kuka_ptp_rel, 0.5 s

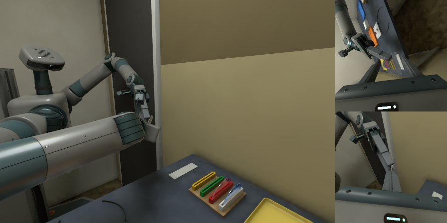R joints 74 109 -69 126 -20 45 -50, 422 -369 159, 48 82 -30, 77 -56 -31, 0. L joints 130 -4 -111 99 -18 16 -131, 431 -341 168, -9 -79 -61, 13 60 -79, 78. Torso joints 469. Camera 225 -921 359, 46 86 -23, 88 -47 -1

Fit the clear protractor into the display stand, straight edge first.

R: PTP_REL {A1 -1.92, A2 0.03, A3 2.22, A4 -3.19, A5 -2.63, A6 2.02, A7 2.39}
R: GRIP(0.0)
L: PTP_REL {A1 1.56, A2 2.57, A3 0.29, A4 3.10, A5 0.02, A6 -0.11, A7 0.56}
L: GRIP(85.1)
